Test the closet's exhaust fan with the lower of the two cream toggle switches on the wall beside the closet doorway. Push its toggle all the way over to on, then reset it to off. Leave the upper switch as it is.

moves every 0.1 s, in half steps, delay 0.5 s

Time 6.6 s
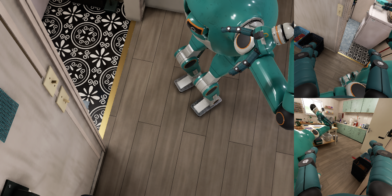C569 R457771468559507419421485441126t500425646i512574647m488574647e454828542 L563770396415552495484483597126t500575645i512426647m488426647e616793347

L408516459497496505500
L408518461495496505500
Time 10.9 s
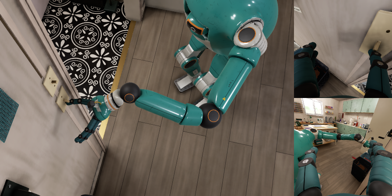C569 R457771468559507419421485441126t500425646i512574647m488574647e454829542 L431815348414540469466500594126t500575646i512426647m488426647e552815355

hold
hold
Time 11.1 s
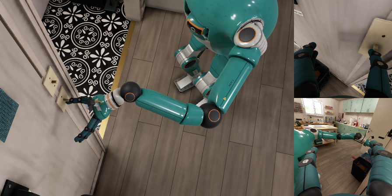C569 R457771468559507419421485441126t500425646i512574647m488574647e454828542 L432811348413539469467500594126t500575646i512426647m488426647e552813355

L511496501
L523494502
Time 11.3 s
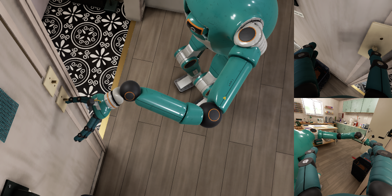C569 R457771468559507419421485441126t500425646i512574647m488574647e454829542 L432810348414540469466500594126t500575646i512426647m488426647e551813355

L531484500
L527476499
